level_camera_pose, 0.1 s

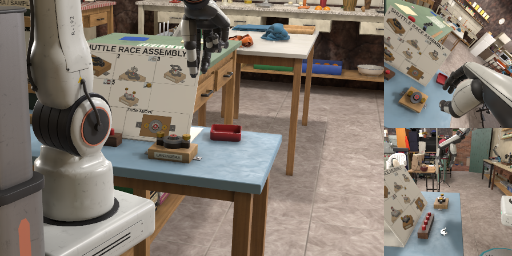R 20 271 1473, 2 100 3, 29 -4 96, 31, tips 22 39 177, 33 91 178, 9 91 178, -14 57 94, -30 55 85. Base. Camera 1334, 1 29 96, 100 -3 0
R505568618502600503529496596031t500500500i500500500m500500500r500500500l500500500 B500500500

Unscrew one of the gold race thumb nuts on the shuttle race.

R501569624501600505526495596022t500504499i500496499m500497499
